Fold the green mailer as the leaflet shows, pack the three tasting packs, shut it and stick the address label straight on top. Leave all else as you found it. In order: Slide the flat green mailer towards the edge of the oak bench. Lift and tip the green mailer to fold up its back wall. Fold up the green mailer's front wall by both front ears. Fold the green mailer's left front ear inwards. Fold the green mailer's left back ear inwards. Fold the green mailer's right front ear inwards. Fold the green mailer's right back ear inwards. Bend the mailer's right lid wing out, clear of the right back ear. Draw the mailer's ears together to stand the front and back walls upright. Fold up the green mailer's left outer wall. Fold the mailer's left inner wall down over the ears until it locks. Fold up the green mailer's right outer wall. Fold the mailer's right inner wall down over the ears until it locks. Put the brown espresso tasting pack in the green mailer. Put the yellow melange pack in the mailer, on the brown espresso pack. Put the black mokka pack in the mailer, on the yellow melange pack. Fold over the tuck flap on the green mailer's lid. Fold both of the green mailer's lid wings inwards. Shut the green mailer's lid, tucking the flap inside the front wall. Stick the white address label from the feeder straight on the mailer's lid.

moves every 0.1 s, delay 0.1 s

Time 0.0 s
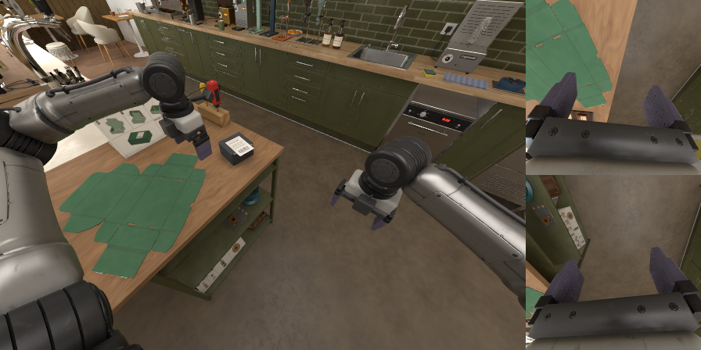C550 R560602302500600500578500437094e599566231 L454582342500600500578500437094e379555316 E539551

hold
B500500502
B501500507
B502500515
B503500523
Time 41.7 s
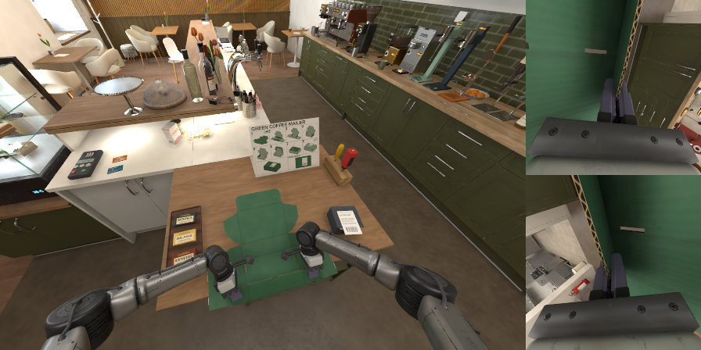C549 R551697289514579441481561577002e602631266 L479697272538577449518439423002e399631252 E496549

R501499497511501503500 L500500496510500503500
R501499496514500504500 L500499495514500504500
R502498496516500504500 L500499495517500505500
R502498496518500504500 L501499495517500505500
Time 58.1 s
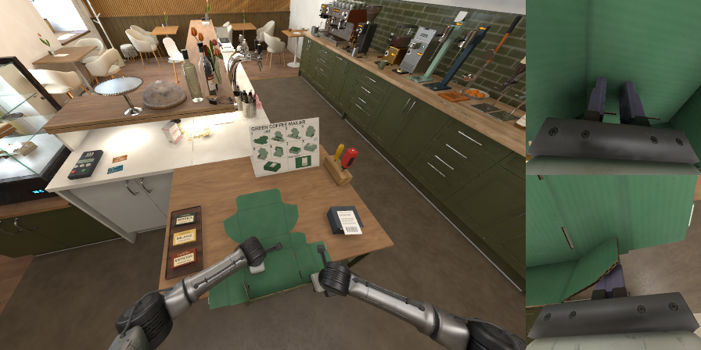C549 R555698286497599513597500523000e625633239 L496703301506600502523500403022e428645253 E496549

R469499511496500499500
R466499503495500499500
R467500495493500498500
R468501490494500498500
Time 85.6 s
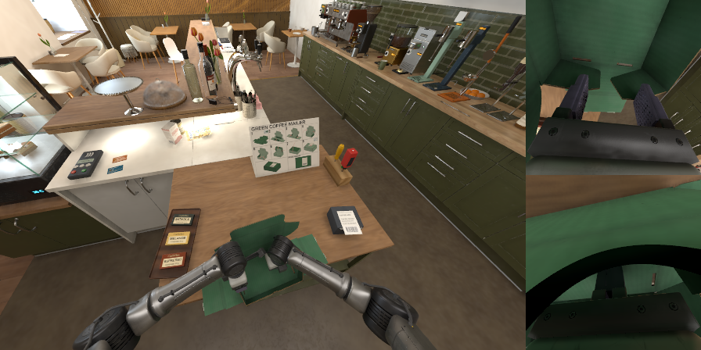C549 R517703301500600500594500534000e584647256 L480685285503600491534491406065e410644245 E496549

R501504499500500500540 L498505504508500503500
R501497500500500500540
R501487500500500500540 L499506500501499500500
R500469500501500500540
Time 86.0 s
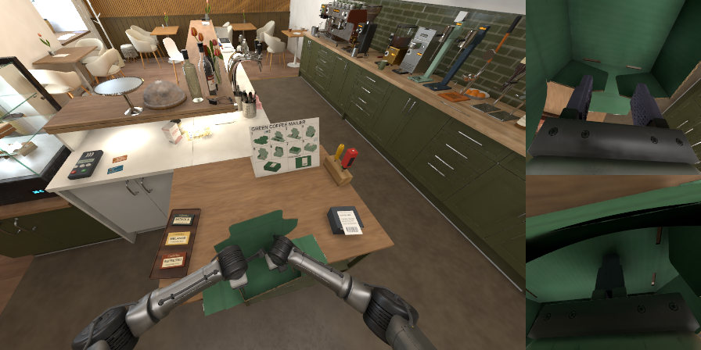C549 R517702301500600500594500534000e585647256 L479686287499600500534501406055e409643245 E496549

R502458501501500500540
R511458504500500500540 L500506499500500500500
R522467507499500500540
R531487510499500499537e524487503
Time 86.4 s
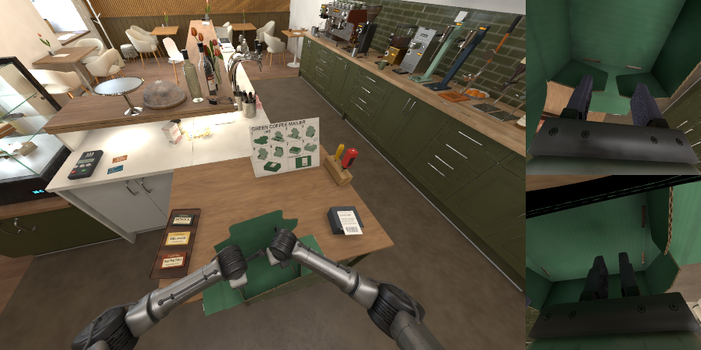C549 R518689302499600501594500534018e589644259 L479686287499600500534500406055e409643245 E496549

R533507510
R522523506500500500500
R508531501
R501533499
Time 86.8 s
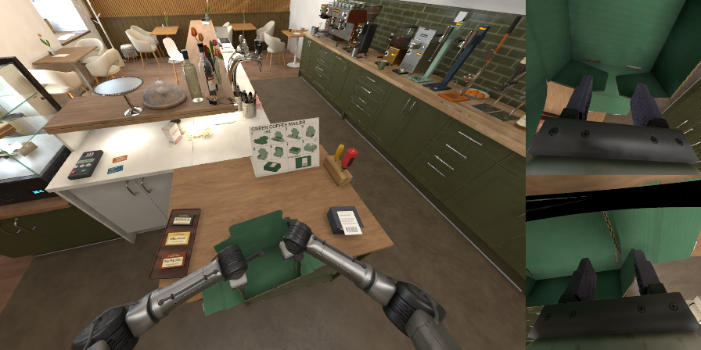C549 R531687306500600500594500534059e597641258 L479686287499600500534500406055e409643245 E496549

R500530499500500500460
R500523499500500500460
R500514499500500500460
R501506500500500500460
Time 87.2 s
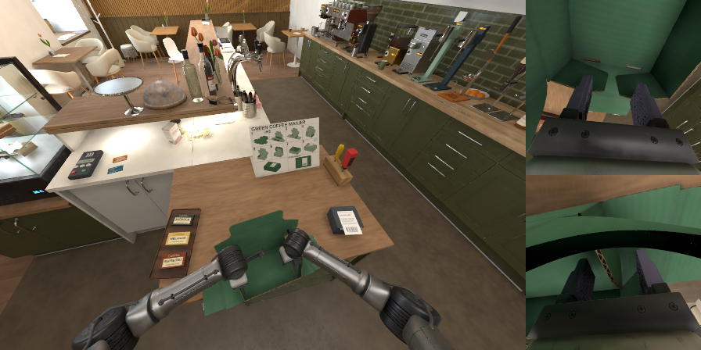C549 R531700306500600500594500534058e594644255 L479686287499600500534500406055e409643245 E496549

R501502499500500500460
R500502499500500500460
R500504498
R501505498
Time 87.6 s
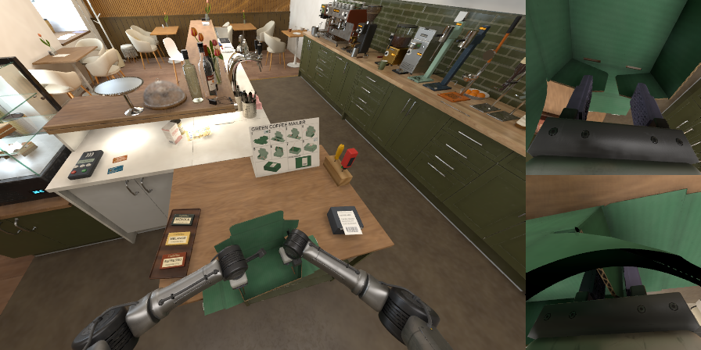C549 R531702306500600500594500534027e594644255 L479686287499600500534500406055e409643245 E496549

R502506498
R501506498
R500506498
hold
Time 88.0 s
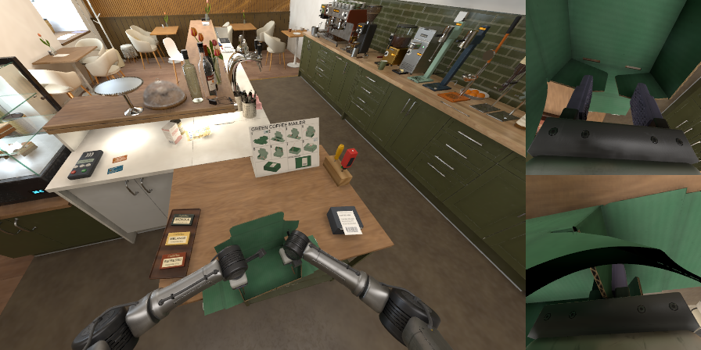C549 R531702306499600502594500534002e594644255 L479686287499600500534500406055e409643245 E496549

hold
R500500499500500500500
hold
hold
hold
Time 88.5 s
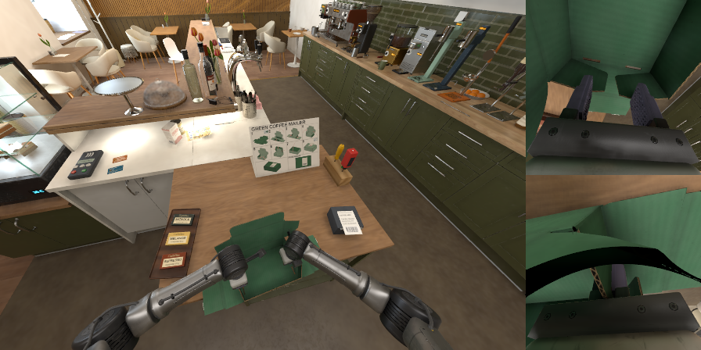C549 R531702306499600502594500534002e595644254 L479686287499600500534500406055e409643245 E496549

R500500499500500500511
hold
hold
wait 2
R500501499
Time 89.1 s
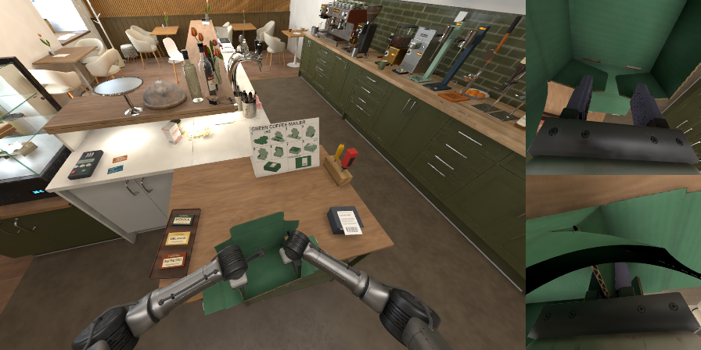C549 R531702306499600502594500534013e594644255 L479686287499600500534500406055e409643245 E496549

R500500499
R500498498499500500500
R501493498498500499500
R502482499
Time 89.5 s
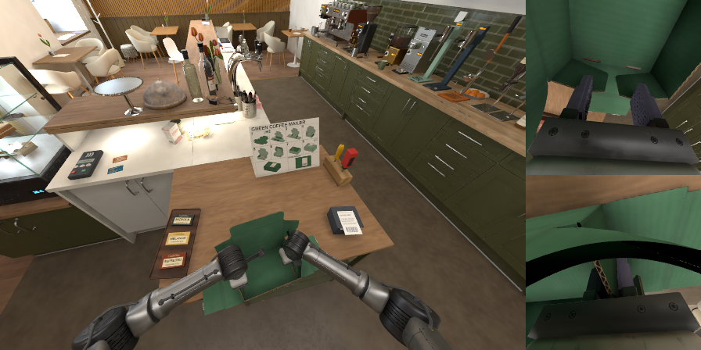C549 R531701306499600501594500534013e594644255 L479686287499600500534500406055e409643245 E496549

R501472499
R502465497500501500500
R502467496500502500540
R503476497500501500540
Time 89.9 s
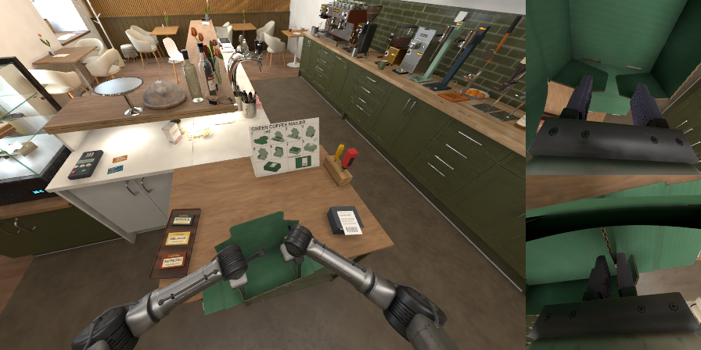C549 R531688305500600501594500533013e597642256 L479686287499600500534500406055e409643245 E496549

R501486498500500500540
R501495498499500500540
R500501499499500500540
R501506499500500500540
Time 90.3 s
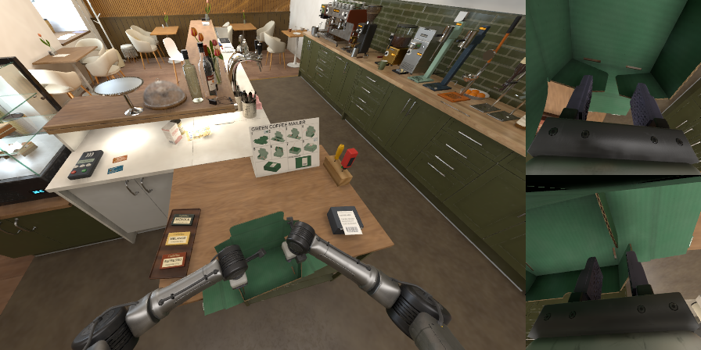C549 R532683304500600500595500532041e599641257 L479686287499600500534500406055e409643245 E496549

R500511499500500500533
R500519499
R500525499
R500527498
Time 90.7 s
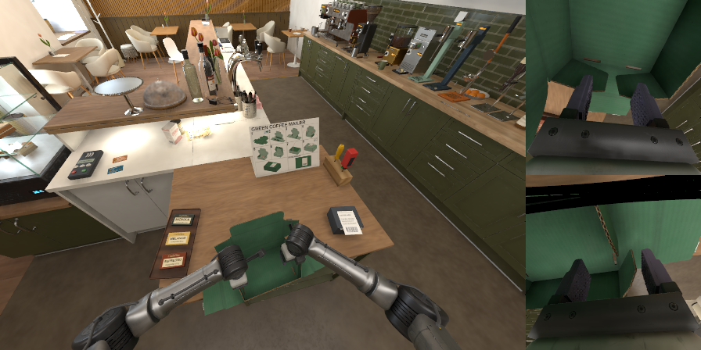C549 R532688305500600500595500532073e598642256 L479686287499600500534500406055e409643245 E496549

R500525499
R500521499
R500516499500500500460
R500511498500500500460
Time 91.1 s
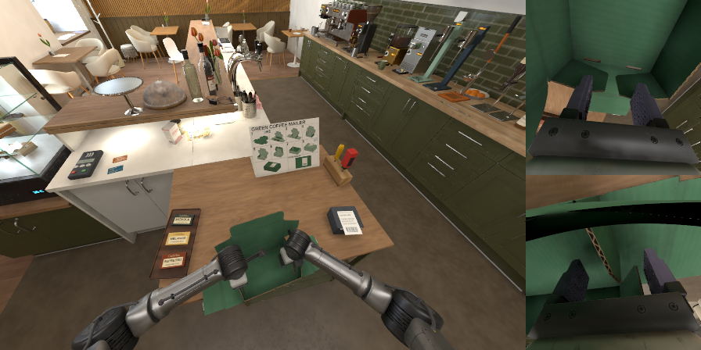C549 R531699304500600500595500532079e596644254 L479686287499600500534500406055e409643245 E496549

R500506499500500500460
hold
hold
R501500499500500500460
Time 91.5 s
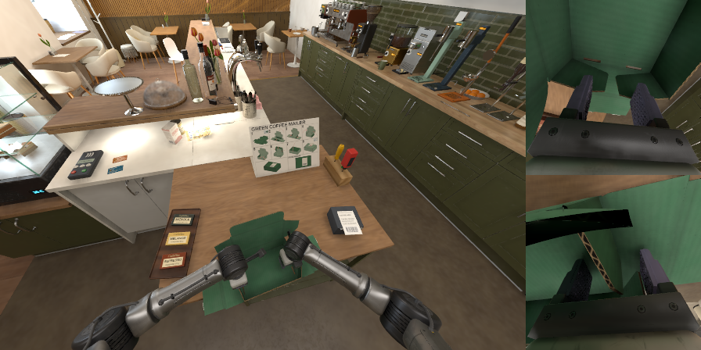C549 R531702304500600500595500532064e595645253 L479686287499600500534500406055e409643245 E496549

R501500499500500500460
R500500499500500500460
R500500499500500500460
R500501499500500500467
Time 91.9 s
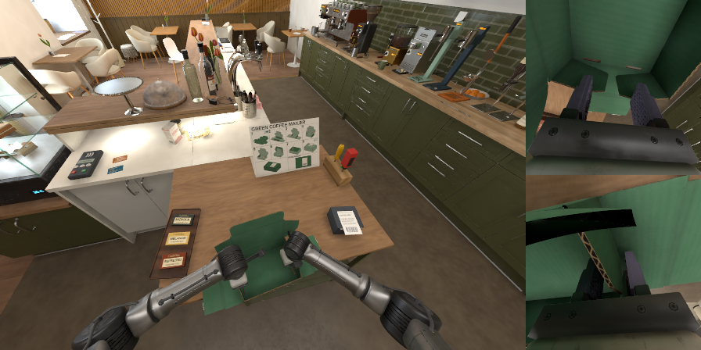C549 R531702304500600500595500532028e595645253 L479686287499600500534500406055e409643245 E496549

R501501499
hold
hold
hold
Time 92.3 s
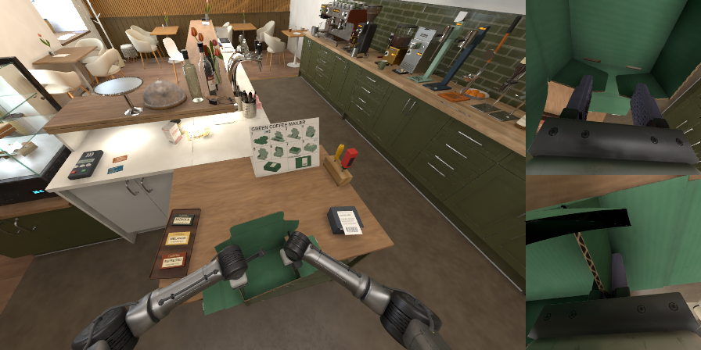C549 R531702304500600500595500532003e595645253 L479686287499600500534500406055e409643245 E496549

L499504499500500500511
L499497499
L498488498
L494480496502496499500
L488478492504491499500
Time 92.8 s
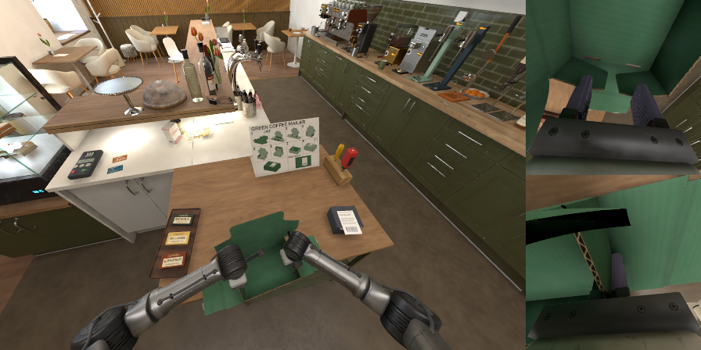C549 R531702304500600500595500532003e595645254 L479684286499600500534500406055e409643246 E496549

R499500500 L484487488505486500500
L483496486506483500500
R501500498500501500500 L483500486506482499500
R501500496500502500500 L482500486506483499500
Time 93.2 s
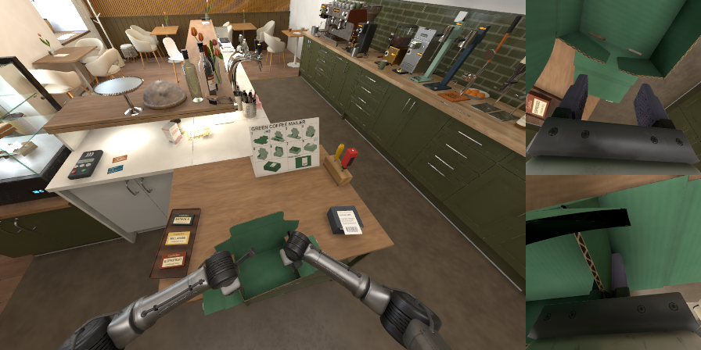C549 R531702304500600500595500532003e595645254 L473678283500600506548505413066e402643240 E496549

R502500494500503500500 L482500486506483499500
R503500492500504500500 L482500485506483499500
R504500490500504500500 L482499485505482499500
R503500490500504500500 L483500485505483499500
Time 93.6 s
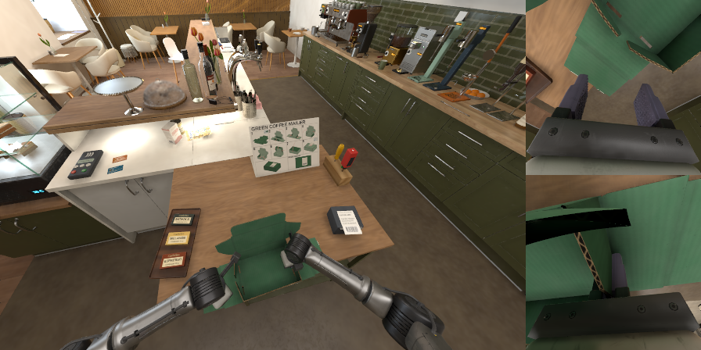C549 R532701302500600500596500529003e596646252 L466677276499599515570512429066e395644229 E496549

R502500494500503500500 L485502487507483499500
R502501496500502500500 L488505487508484498500
R501502498 L493508488509485497500
R501504499 L496510488510485496500
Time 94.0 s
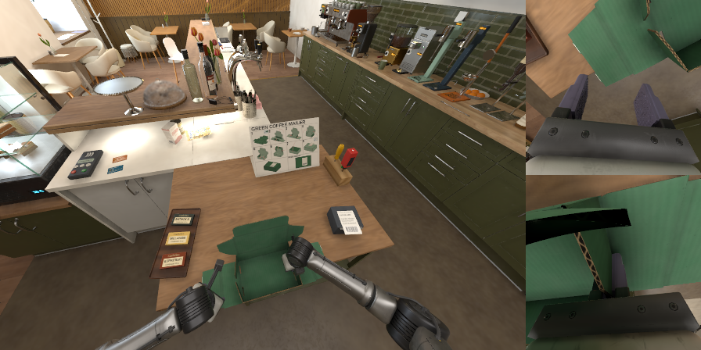C549 R533702299500600500597500523003e598646249 L458678269496597525587516454066e390645218 E496549

R500506499 L498512488511486496500
R500507498 L499513489512487496500
L501514489512487495500
L500514488512487495500
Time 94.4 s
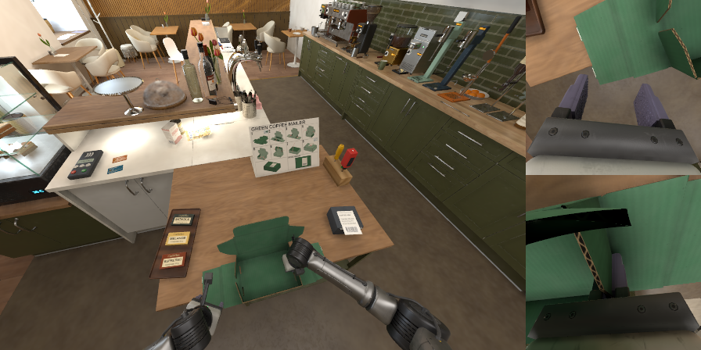C549 R533702299500600500597500523003e598647249 L457682265494593537595516474066e389647205 E496549

L500513488512487495500
L500513488512487495500
L499513488512487496500
L499513488512487496500e507503475
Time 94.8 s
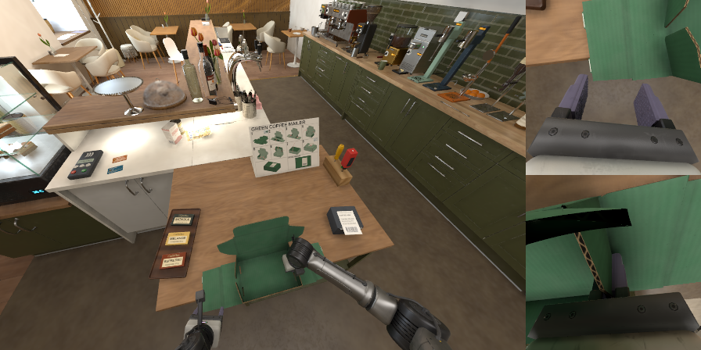C549 R533702299500600500597500523003e598647249 L457688260492585553599511497066e391649192 E496549

L499516489512487496500
L500519491514489496500
L501526494516492499500
L500533497517496502500
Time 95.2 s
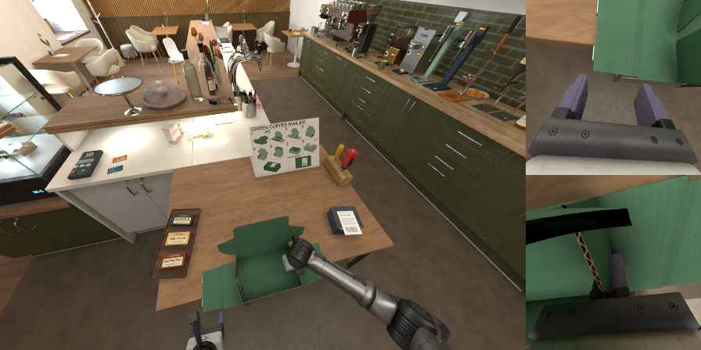C549 R533702299500600500597500523003e598647249 L457696256485572567598502520066e395650181 E496549

L501535502517499503500e517508495
L500533509515500503500e516510504
L497523519509500502500e512509512
L495512525
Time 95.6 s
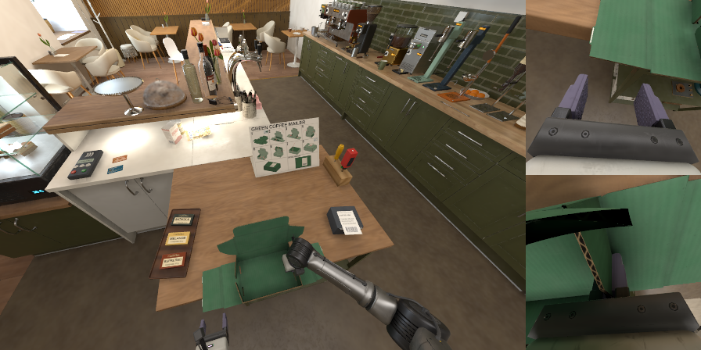C549 R533702299500600500597500523003e598647249 L457711257480553582597500524066e403654178 E496549

L494504521
L496502513
hold
L499500501
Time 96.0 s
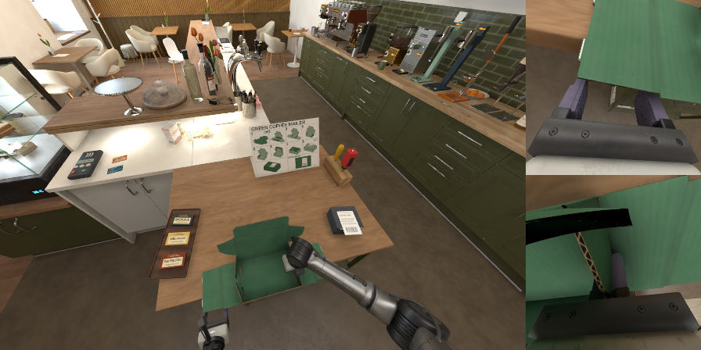C549 R533702299500600500597500523003e598647249 L456714266480551584597500524066e405656183 E496549

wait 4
L499500499
hold
hold
hold
L500494499
L501486501
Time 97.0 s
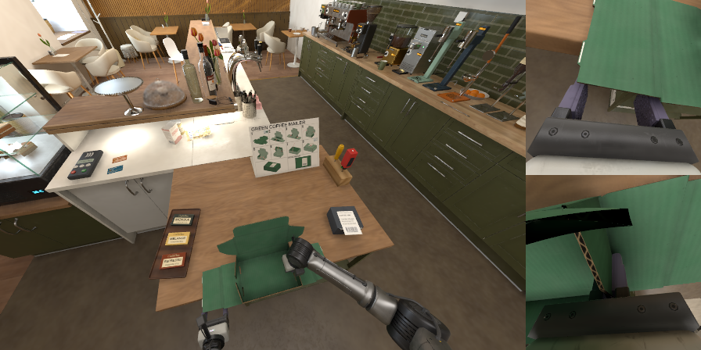C549 R533702299500600500597500523003e598647249 L455714266480551584597500524066e405656184 E496549

L504476503
L509469505
L517468506e505503505
L524471507e512507508
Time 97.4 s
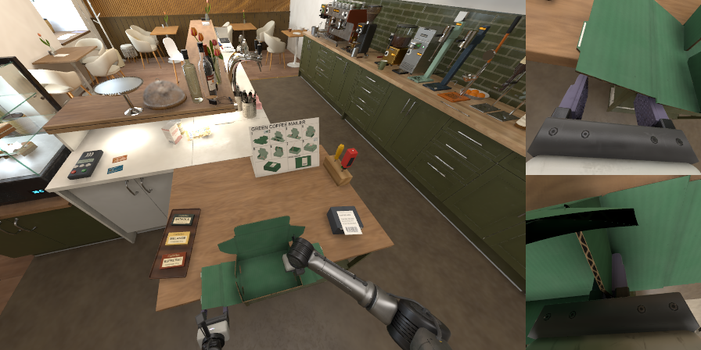C549 R533702299499600500597501523003e598647249 L457705267480551584597500524066e404655183 E496549

L532475509500500499500e521510509
R501508497 L534478510498500499500e526512510
L520475507493500498500e516508510
L507470505489500497500e505503512
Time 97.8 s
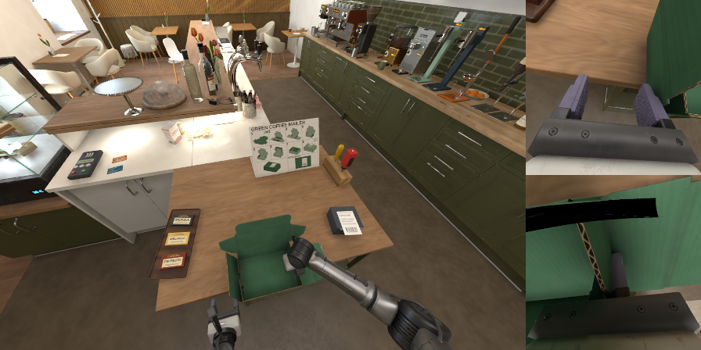C549 R533702299499600501597501523003e598647249 L469694271480552583597500524066e411659186 E496549

L500469507485499496500e503502516
L498473509482499495500e505503521
L498477511481500495500
L499481511482500495500
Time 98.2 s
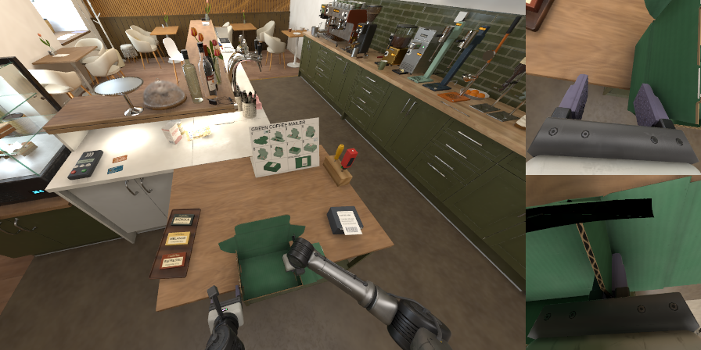C549 R534702299499600501597500523003e598647249 L470683273482567572597500524066e413660193 E496549

L500485512482500495500
L501489513481500495500
L504494513481500496500
L509498512481500496500
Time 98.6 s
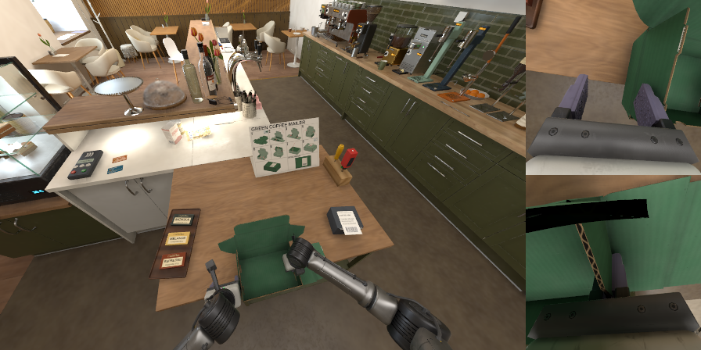C549 R534702299500600501597500523003e598647249 L470674279489587548597500524066e419662205 E496549

L513502511481499495500
L515505511481499495500
L517510510481500495500
L519516508482500496500
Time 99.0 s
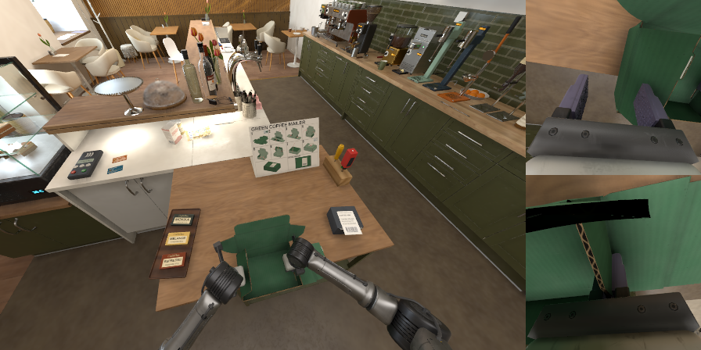C549 R534702299499600501597500523003e598646249 L475675284495598521597500523065e430662217 E496549

L517525505487499497500
L512533503492499498462e509500503
L501534500496499502500
L493530498498499505500
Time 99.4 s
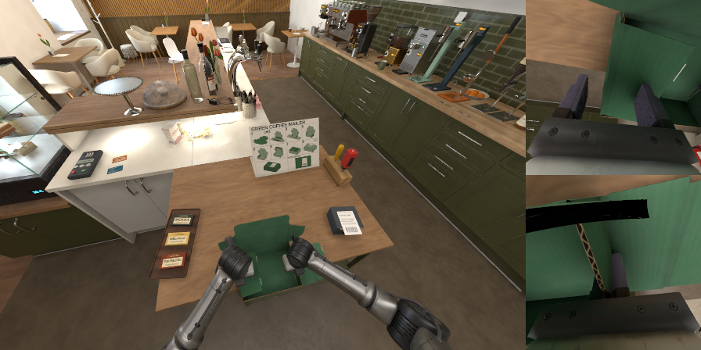C549 R534702299500600501597500523003e598647249 L482685287500600500597500523066e438662222 E496549

L491528496499500505500
L492525496499500504500
L494519497
L496512497
